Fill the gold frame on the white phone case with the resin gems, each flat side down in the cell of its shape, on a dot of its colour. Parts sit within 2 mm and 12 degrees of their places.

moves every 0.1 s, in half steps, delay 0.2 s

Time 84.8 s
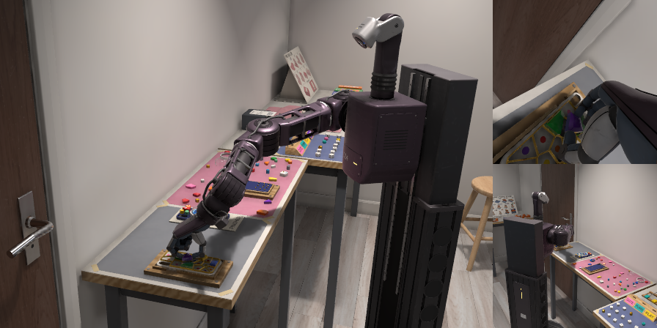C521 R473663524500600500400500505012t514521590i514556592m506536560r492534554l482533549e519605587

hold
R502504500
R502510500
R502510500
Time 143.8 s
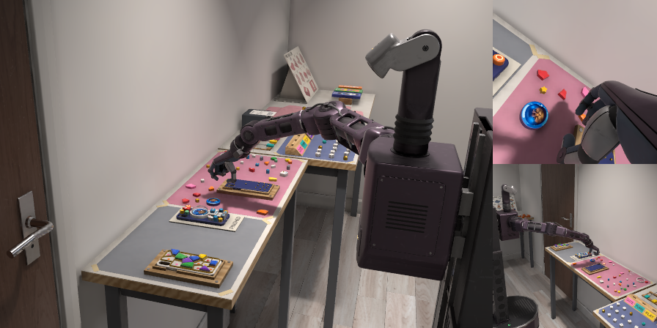C521 R490656635500600501412500548018t514518591i514560592m506536562r492534555l482533550e565592594

B513453500
B514448501
B515447501
B516445500
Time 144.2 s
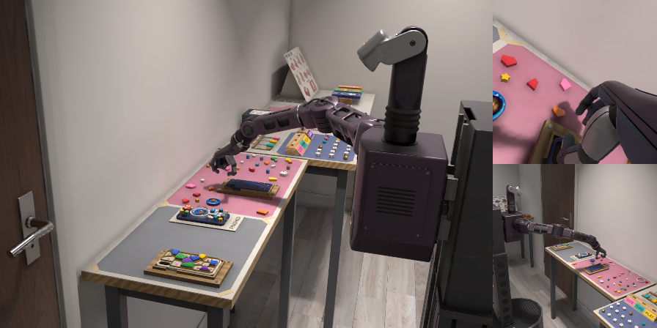C521 R490657655500600500412500548018t514518591i514560592m506536562r492534555l482533550e565592615

B516445500
B515448500
R501498496 B513453500
B512460500
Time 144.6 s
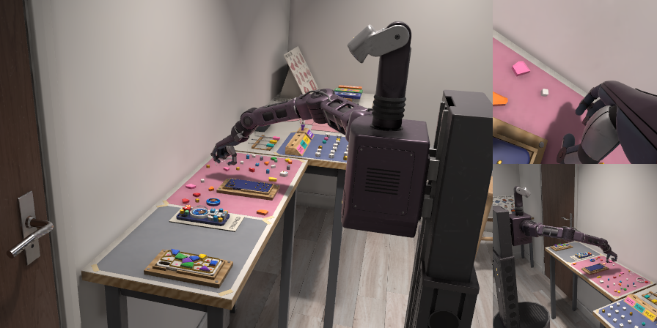C521 R490657680500600500412500548018t514518591i514560592m506536562r492534555l482533550e565592639

B510468500
B507476500
B504485500
hold
